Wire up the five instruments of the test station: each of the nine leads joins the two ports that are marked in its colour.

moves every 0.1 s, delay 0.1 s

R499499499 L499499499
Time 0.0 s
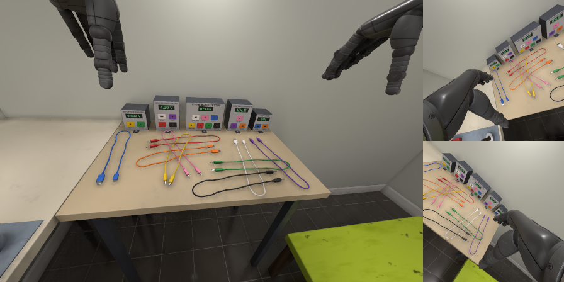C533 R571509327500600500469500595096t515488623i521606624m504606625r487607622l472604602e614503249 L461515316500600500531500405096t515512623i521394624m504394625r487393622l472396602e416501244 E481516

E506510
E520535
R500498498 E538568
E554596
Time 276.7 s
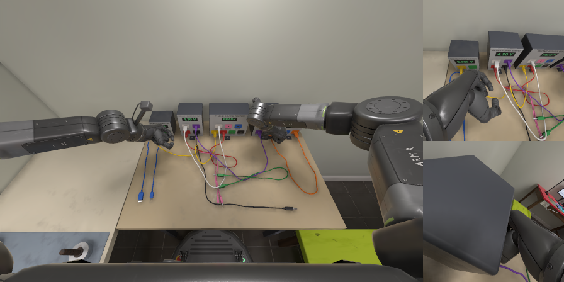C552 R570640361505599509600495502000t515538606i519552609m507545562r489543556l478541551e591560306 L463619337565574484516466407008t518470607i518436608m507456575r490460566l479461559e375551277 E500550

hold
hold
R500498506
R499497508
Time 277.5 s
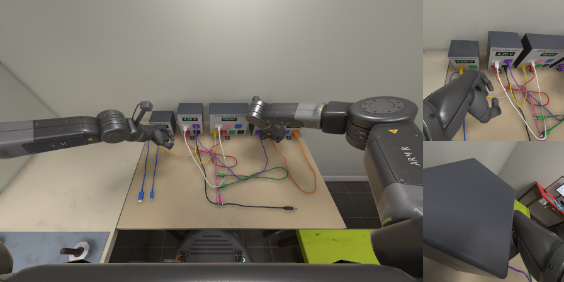C552 R570640363506599509600494500000t515538606i519552609m507545562r489543556l478541551e589560307 L463618338565574484516466407008t518470607i518436608m507456575r490460566l479461559e375551278 E500550

R500497511
R500498510
R500498506
R500498502
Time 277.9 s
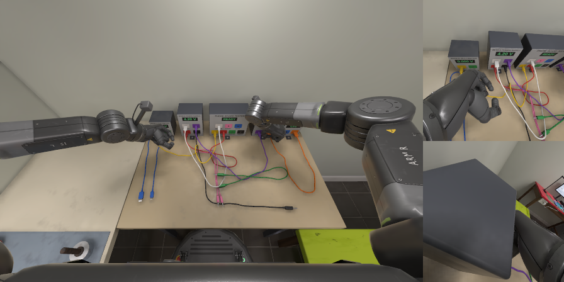C552 R570640363506599509600494500000t515538606i519553609m507545562r489543556l478541551e589560308 L463618338565574485516466407008t518470607i518436608m507456575r490460566l479461559e375551278 E500550

R500498501
hold
R500498502
hold
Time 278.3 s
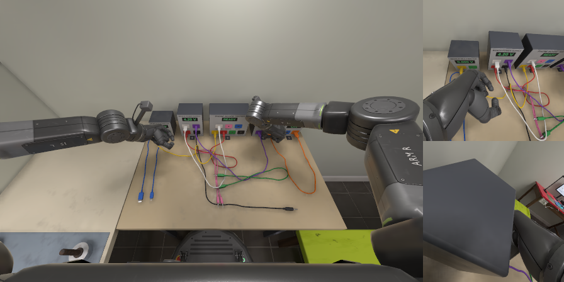C552 R570640362506599509600494500000t515538606i519552609m507545562r489543556l478541551e590560306 L463619337565574484516466407008t518470607i518436608m507456575r490460566l479461559e375551277 E500550

Rt504514492m500500501
R500498500t503510494i502491492m500500502r500499502l501500501
R500499498t502501498i500501497m500499504r500499503l501497503
R501499498t502495500i499508499m500498508r501498508l501498507
R501497498t501494501i499509500m500499508r500499505
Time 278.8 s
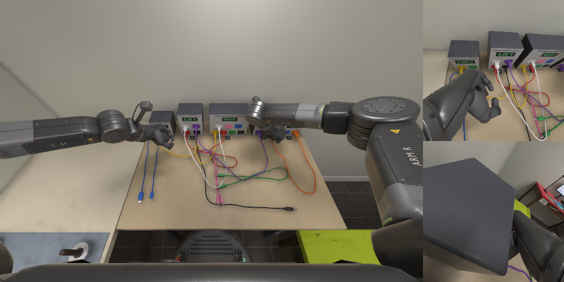C552 R569640361506599509600494500000t517538605i519554607m507544565r490541559l479540553e590560306 L463619337565574484516466407008t518470607i518436608m507456575r490460566l479461559e375551277 E500550

R500493496i499508501m500500506l500500504
R499487493i499503500m499501504r500500502
R496480485500496501500l500500502
R492476477500491501500i500499500r500500502
